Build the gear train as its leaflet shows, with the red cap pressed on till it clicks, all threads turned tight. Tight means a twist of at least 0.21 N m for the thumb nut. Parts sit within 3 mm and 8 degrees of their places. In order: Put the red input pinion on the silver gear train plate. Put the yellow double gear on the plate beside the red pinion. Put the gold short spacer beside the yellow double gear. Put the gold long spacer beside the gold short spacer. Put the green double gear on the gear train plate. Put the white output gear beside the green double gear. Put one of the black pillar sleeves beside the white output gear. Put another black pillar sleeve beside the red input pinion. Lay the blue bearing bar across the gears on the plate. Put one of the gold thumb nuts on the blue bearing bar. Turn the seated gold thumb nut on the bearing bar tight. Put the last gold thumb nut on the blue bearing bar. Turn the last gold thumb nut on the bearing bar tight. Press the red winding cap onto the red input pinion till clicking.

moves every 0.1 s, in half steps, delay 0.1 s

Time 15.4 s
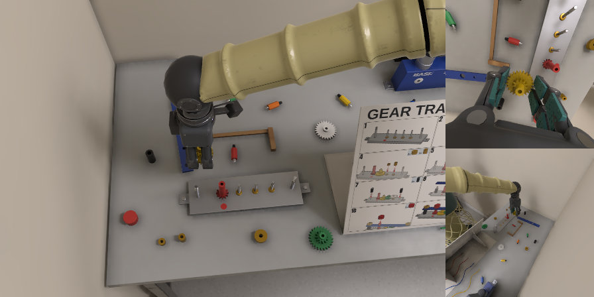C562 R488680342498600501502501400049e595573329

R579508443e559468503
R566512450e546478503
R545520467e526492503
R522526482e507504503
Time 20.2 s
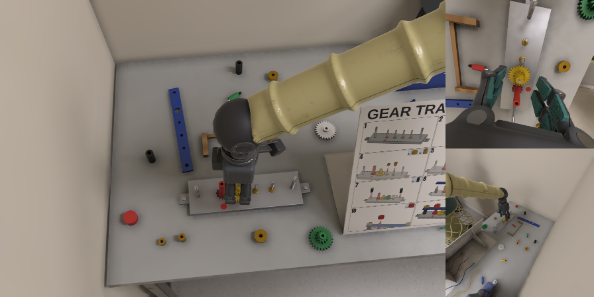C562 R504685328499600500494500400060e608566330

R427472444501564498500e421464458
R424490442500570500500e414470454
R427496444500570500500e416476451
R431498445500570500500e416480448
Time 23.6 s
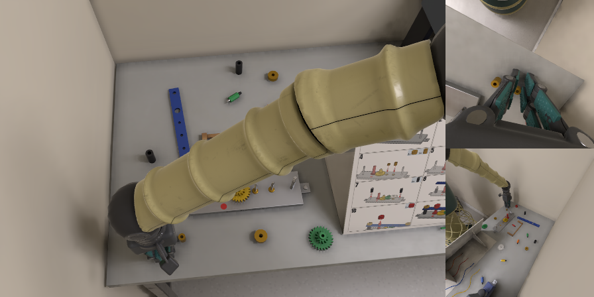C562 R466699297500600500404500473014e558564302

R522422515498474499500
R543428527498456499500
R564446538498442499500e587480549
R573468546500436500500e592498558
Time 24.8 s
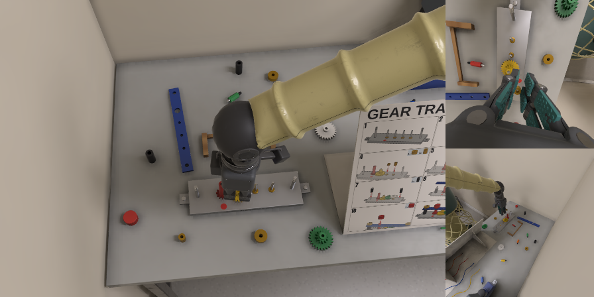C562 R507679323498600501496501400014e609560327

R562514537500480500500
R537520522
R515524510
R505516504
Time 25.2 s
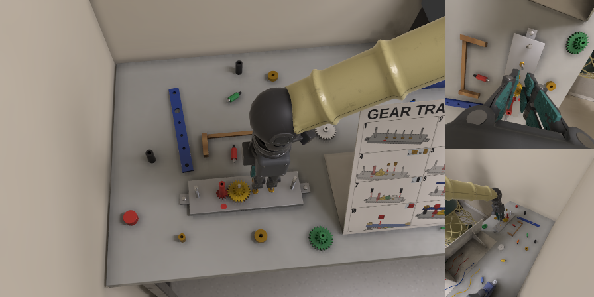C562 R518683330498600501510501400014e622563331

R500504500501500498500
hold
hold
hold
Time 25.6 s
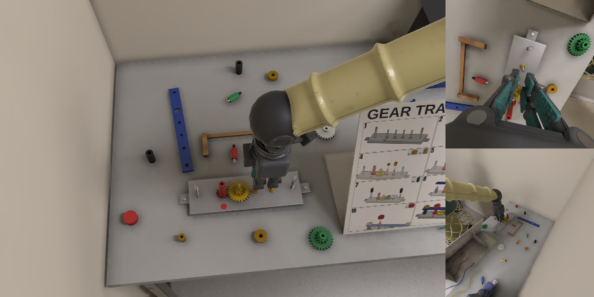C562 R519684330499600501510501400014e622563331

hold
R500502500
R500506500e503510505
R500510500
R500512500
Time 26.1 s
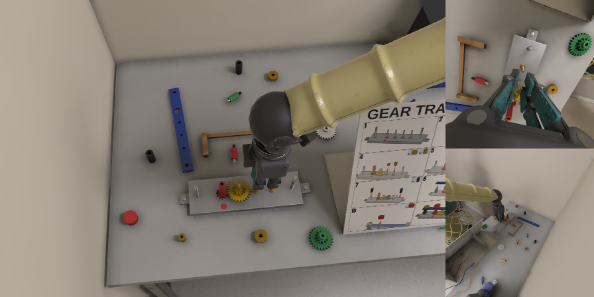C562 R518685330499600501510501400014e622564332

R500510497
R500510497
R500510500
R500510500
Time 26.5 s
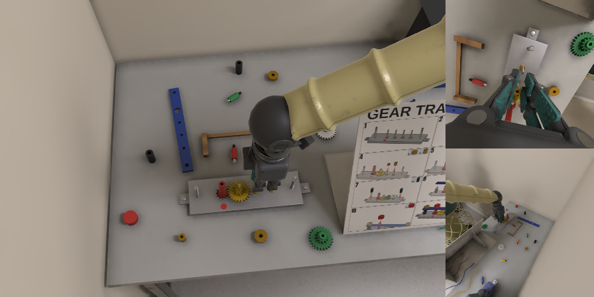C562 R519687330499600501510501400014e621566332

R500510500
R500510500
R500510500
R500510500
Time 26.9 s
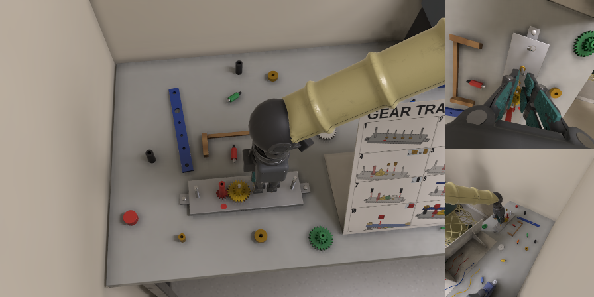C562 R519690330499600501510501400014e620567333

R498510499
R498510499
R500510500
R500510500
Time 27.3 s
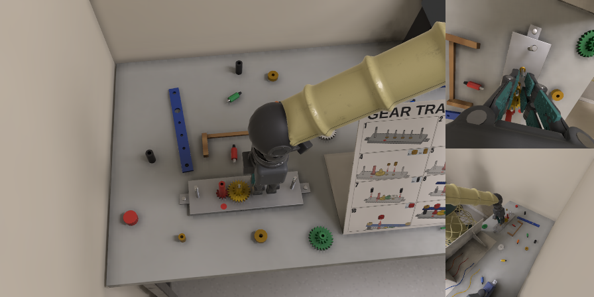C562 R518692330499600501510501400014e619568333

R500510500
R498510499
R498510499e501512506
R500510500
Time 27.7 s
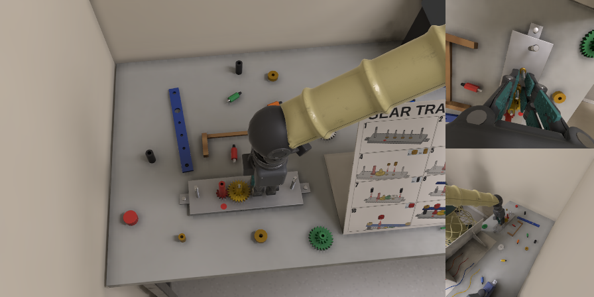C562 R518694330499600501510501400014e618569333

R500510500
R500510500
hold
hold
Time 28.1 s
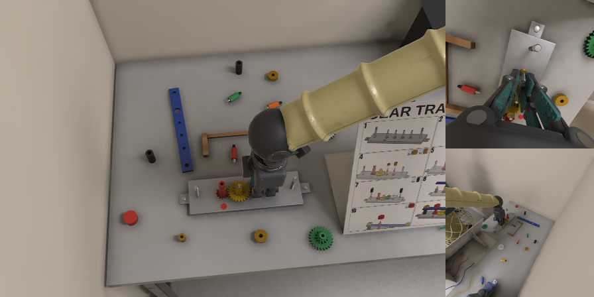C562 R518696330499600501510501400014e618571334

hold
hold
R500502500500500500510
R500502500500500500509
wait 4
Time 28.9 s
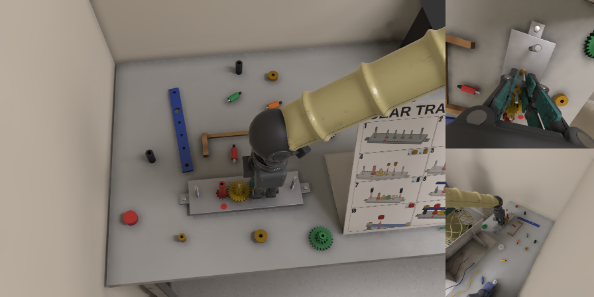C562 R518697330499600501510501400023e618571334

R501486498
R500462500
R495436496e516470490
R489418491e518464487
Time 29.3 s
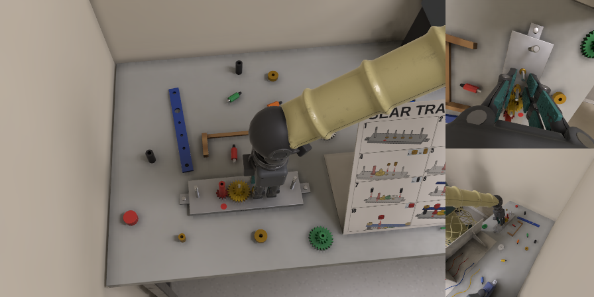C562 R519693330499600501510501400023e619568333

R471426482498500499506
R441448465
R418474452e427490483
R410490446e416502484
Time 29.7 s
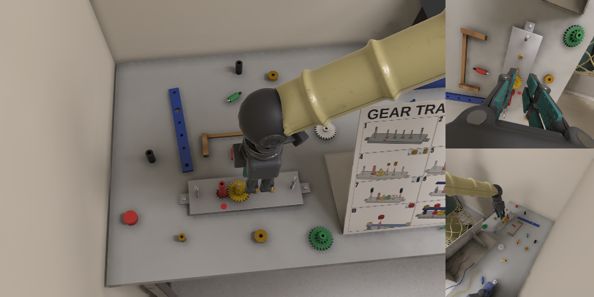C562 R512678326499600501510501400023e617561330

R414498447e414508483
R414500447500500500500e415510478
R413506449e413516477
R413518449e413522477
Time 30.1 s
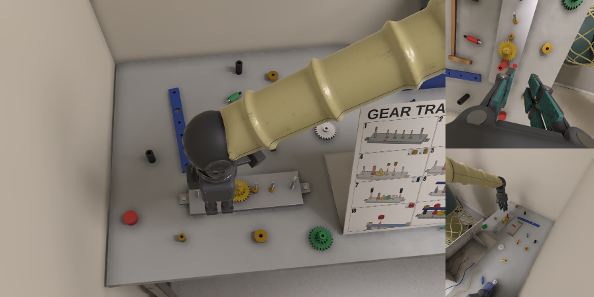C562 R495677316500600501510501400029e598562326

R428536455500500500500e421530480
R449554467
R471558482
R488548493
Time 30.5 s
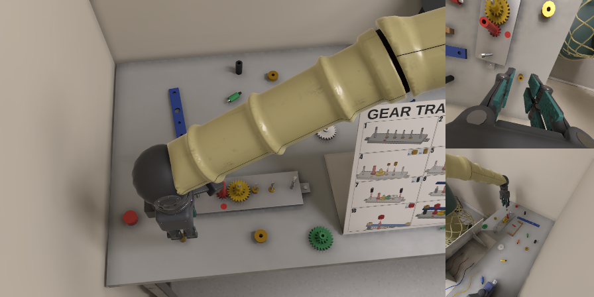C562 R477684304501600500510500400029e581569321

R497530498
R500512500
hold
hold
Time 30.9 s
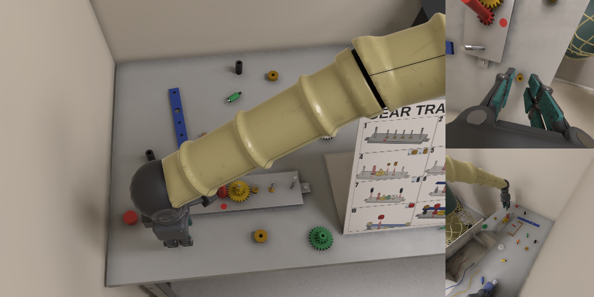C562 R475692303500600500510500400029e577572321

hold
hold
R501510498
R501522498e498518506
R501530498
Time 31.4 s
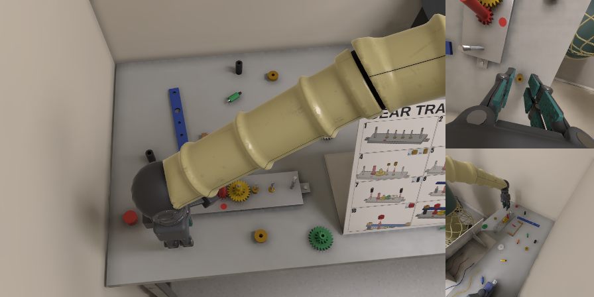C562 R475693303500600500510500400029e577573321

R502530501
R500524500
R498516499
hold
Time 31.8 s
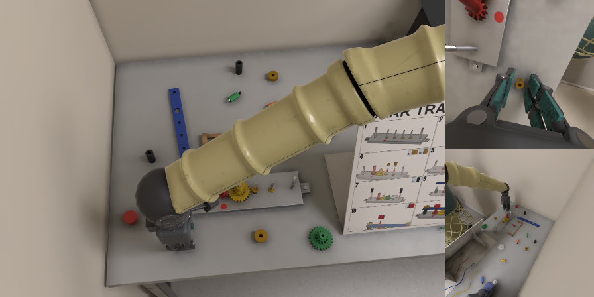C562 R475699303500600500510500400029e575577321

hold
R501500498500500500471
hold
R500500500
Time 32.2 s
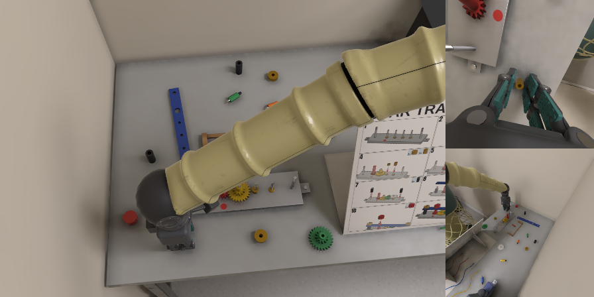C562 R475700303500600500510500400015e575577321

hold
hold
hold
R506478502
R514458508
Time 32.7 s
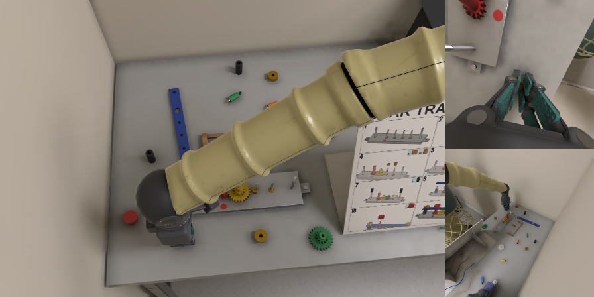C562 R475700303500600500510500400008e575577321

R539452521e550472514
R567460535e574474526
R582466548e587468526
R588470550e591470524
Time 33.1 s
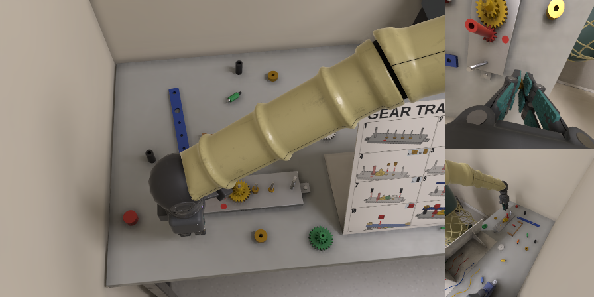C562 R484691308500600501510501400008e586570324

R589472548e593474521
R591472550e593476518
R592474551e596478515
R590476551e594482511
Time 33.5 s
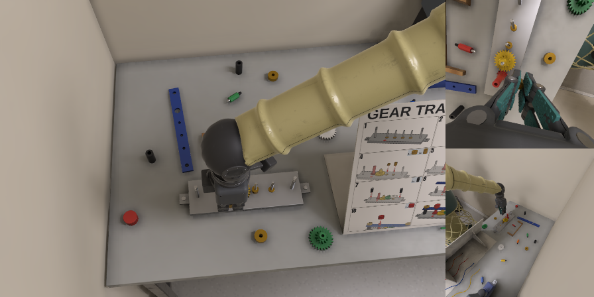C562 R500685317499600500510500400008e606564329

R580484544e583488508
R567492538e566494507
R544508525
R518518512
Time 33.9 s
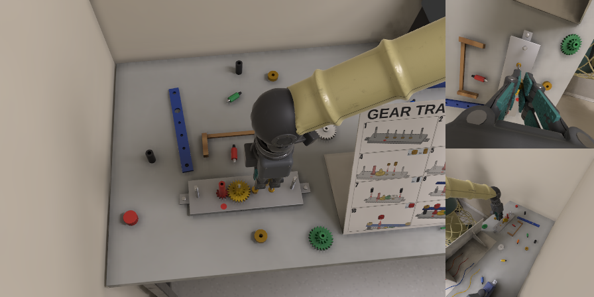C562 R521680329499600500510500400008e625561331

R505516504
hold
hold
hold
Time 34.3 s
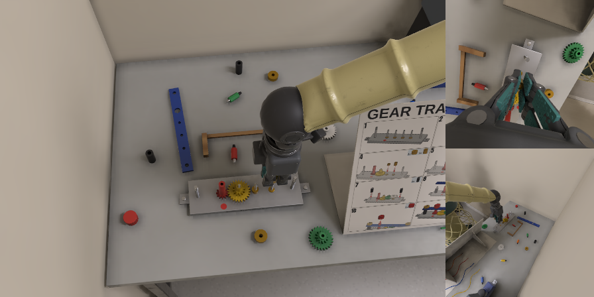C562 R523683331500600500510500400008e626563331

hold
hold
R500502500
R501506498
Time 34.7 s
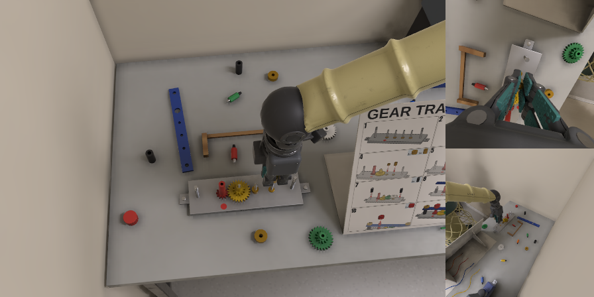C562 R524683331500600500510500400008e626562331

R500508497
R498508499
R500510500
R500510500
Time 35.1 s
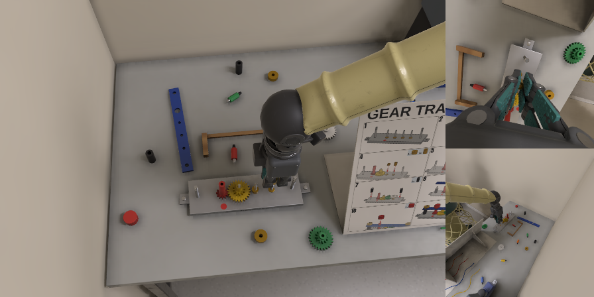C562 R524685330500600500510500400008e625563332

R500510500
R498510499
R498510499
R500510500
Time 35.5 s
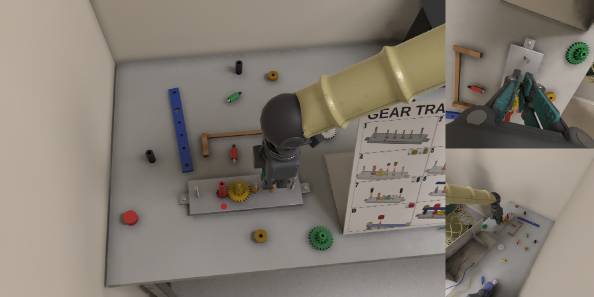C562 R524688330500600500510500400008e625564332

R500510500
R500510500e502510504
R500510500
R500510500
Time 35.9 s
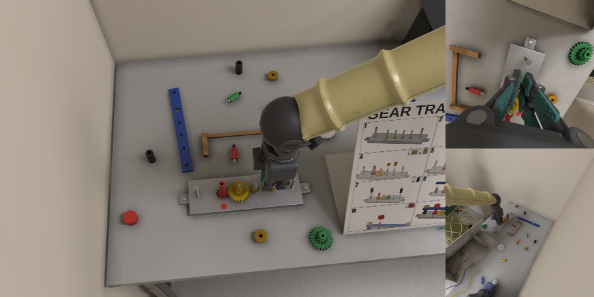C562 R524690330500600500510500400008e624566333

R500510500
R500510500
R500510500
R500510500
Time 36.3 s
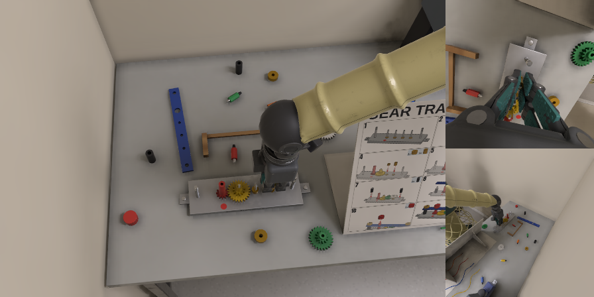C562 R524692331500600500510500400008e623567333

R500510500502498501500
R500510500
R500510500500500500500
R500510500
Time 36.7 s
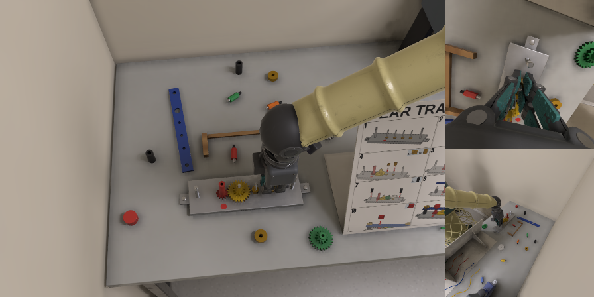C562 R524694330499600501511501401008e623568333

R500508500
hold
hold
R500500500500500500515
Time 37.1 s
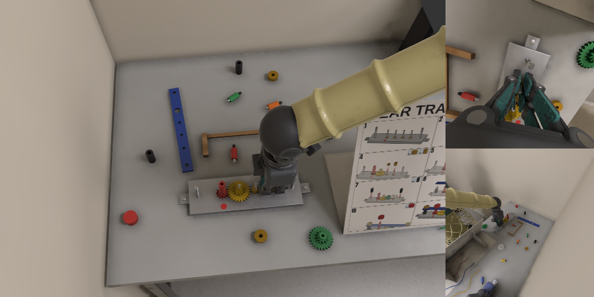C562 R524696331500600501510501401008e622569334

hold
hold
R500500497
R500496497
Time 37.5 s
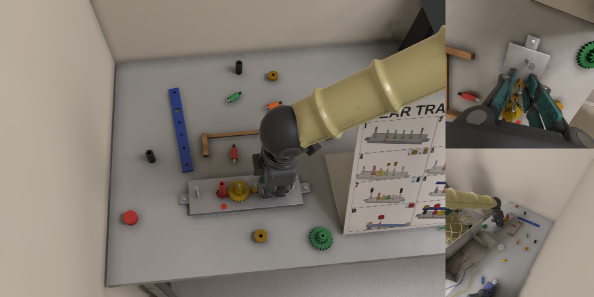C562 R524696331500600500510501401023e622569334

R500476500e511492499
R500452500e519480495
R505432494e526466487
R511424486500498500540e532458482
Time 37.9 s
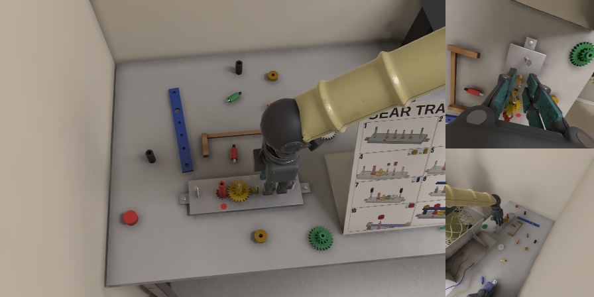C562 R524689330500600501510501401023e624566333

R532438464500496500540e542458482
R552460444498494499538e549462483
R562482432498492499500e548470485
R563496430498492499500e546476488
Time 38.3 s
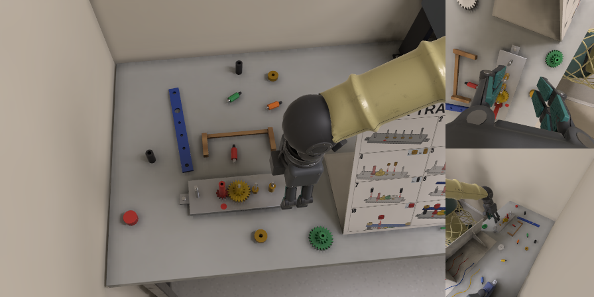C562 R532677321499600501514501401064e633557329

R563512430498492499500e537484492
R561526436498492499500e527494496
R547544451e509508505
R529554467498498499500e491518511
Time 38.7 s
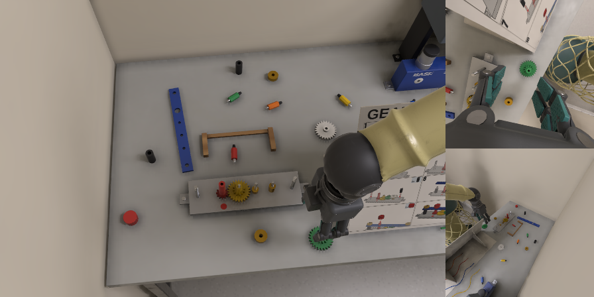C562 R546681307499600500520501402064e641553327

R515550481e484522513
R505536494
R502520497
hold
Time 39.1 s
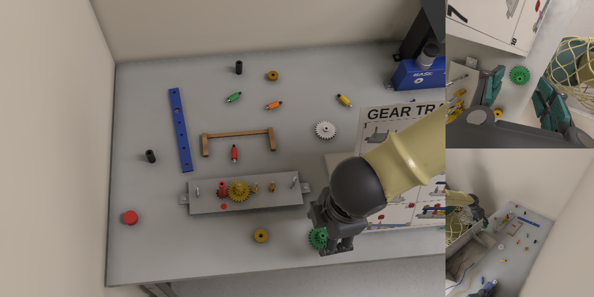C562 R549690304500600500520500402064e639557329

hold
hold
hold
R499514502
R497528500
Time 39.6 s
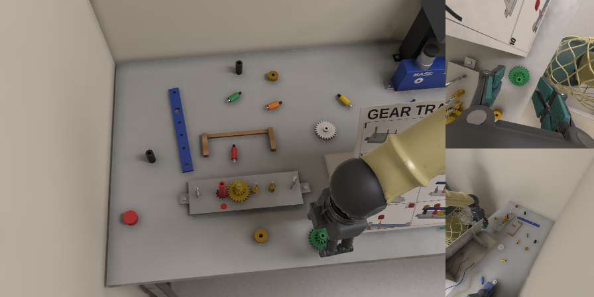C562 R549691304500600500520500402064e639557329

R498536499
R500536500e488522511
R500530500
R500520500
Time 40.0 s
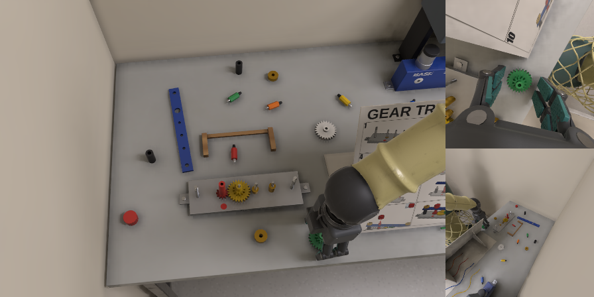C562 R548699303500600500520500402064e635561331

R500508500
R500502500
hold
R500500500500500500475
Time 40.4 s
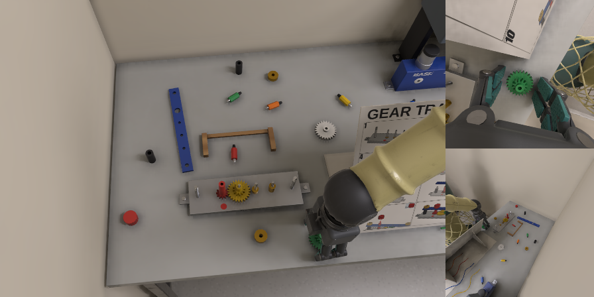C562 R548701304500600500520500402064e634563332

hold
hold
hold
hold
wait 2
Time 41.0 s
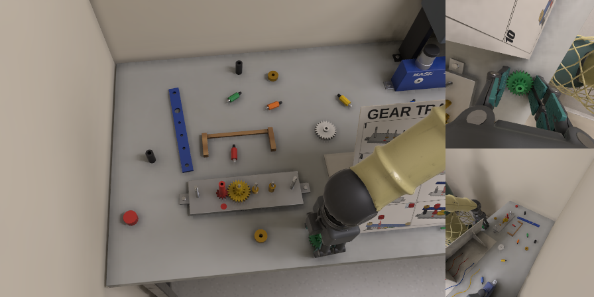C562 R548701304500600500520500402049e634563332

hold
R500478500
R497454500e520476488
R491432505e528468484
R482424513e525466482
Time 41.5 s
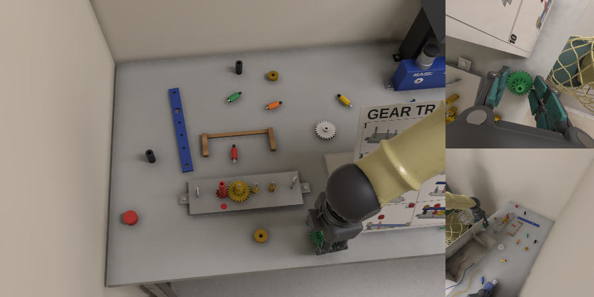C562 R548694304500600500520500402049e636560331

R461430530e506474487
R439444544500498500500e484490495
R425468555e463508504
R421488560e451520510
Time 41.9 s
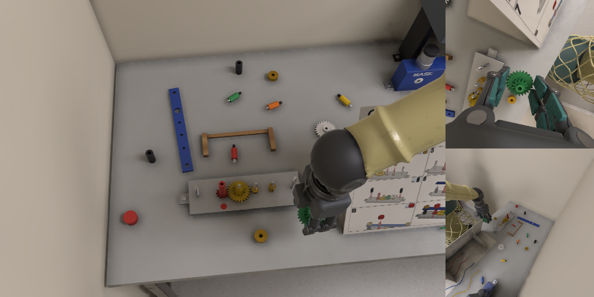C562 R538680311500600500521500402049e638555328

R420500562e444526512
R421504560502498501500e443530511
R430508552e447530509
R444514542502500501500e455528508
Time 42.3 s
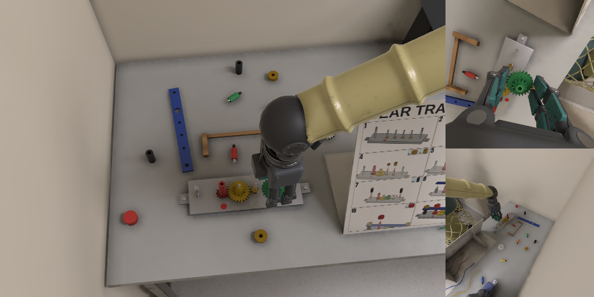C562 R521680325500600500522499402049e626560330

R467522525
R486524512
R496516502
hold
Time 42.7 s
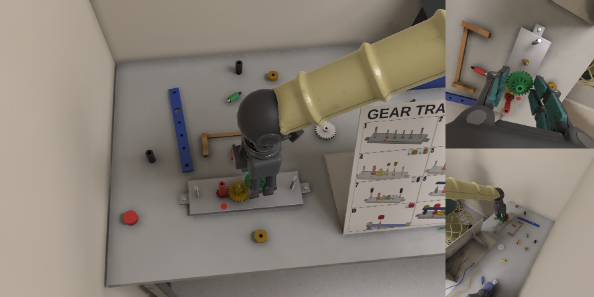C562 R514684329500600500522500402049e619565332

hold
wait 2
R500502500
R500506500
R500508500
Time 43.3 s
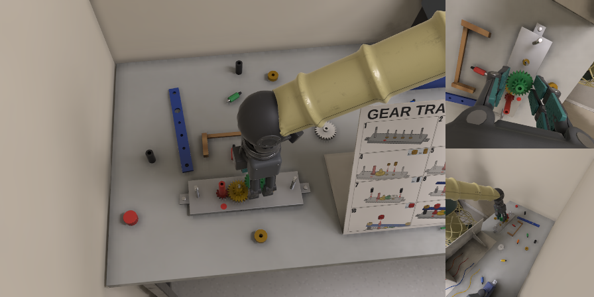C562 R514684330500600500522500402049e618566332

R500510500
R500510500
R500510500
R498510499
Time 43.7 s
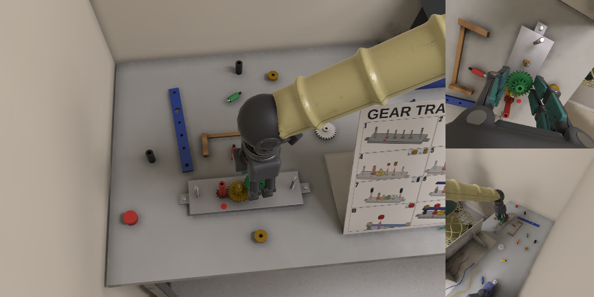C562 R514687330500600500522500402049e617567332

R498510499
R500510500
R501510498
R501510498
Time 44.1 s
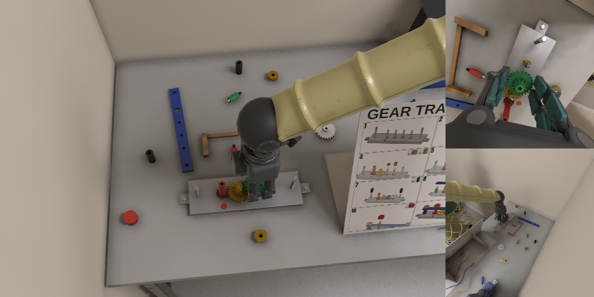C562 R514689330500600500522500402049e617568332

R500510500e499512504
R500512500
R500512500
R498510499
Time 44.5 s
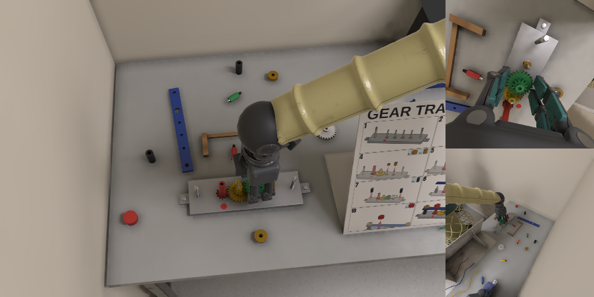C562 R514692330500600500522500402049e616570333

R498508499
R500510500
R500510500
R500508500
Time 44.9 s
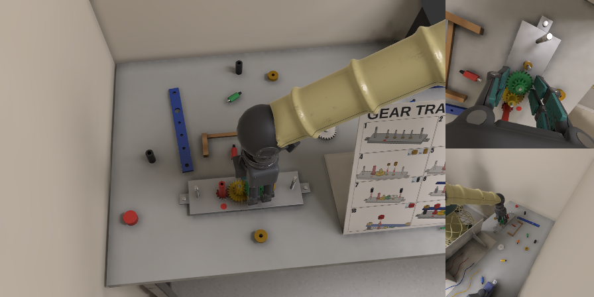C562 R514694330500600500522500402049e615570333

hold
hold
R501502498500500500511
hold
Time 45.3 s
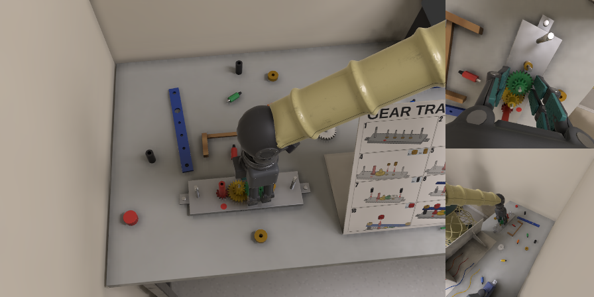C562 R514695330500600500522500402049e615571334

hold
hold
R500486500
R500462500e511484496
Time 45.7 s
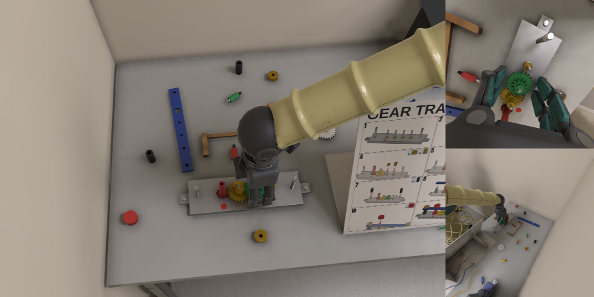C562 R515695329500600500522500402060e615571334

R503438505500494500500e525476494
R510422513500482500500e536470493
R525424530498468499505e554478497
R541436548498454499500e570494505
